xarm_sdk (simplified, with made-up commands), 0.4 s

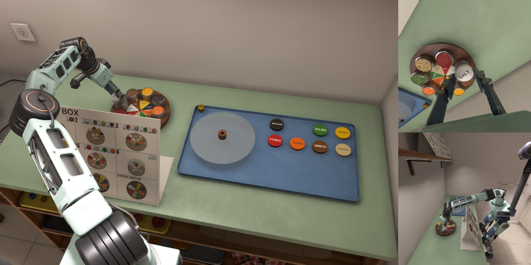R 671 307 98, 27 -14 -95, 47 88 0, 51. Base. Camera -165 -257 1043, 59 18 -79, 22 -97 -6
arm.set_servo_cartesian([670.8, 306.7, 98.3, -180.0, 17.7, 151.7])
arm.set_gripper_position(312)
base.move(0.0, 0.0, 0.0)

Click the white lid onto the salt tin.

arm.set_servo_cartesian([671.0, 302.5, 83.9, -179.9, 17.7, 151.8])
arm.set_gripper_position(252)
base.move(0.0, 0.2, 0.0)
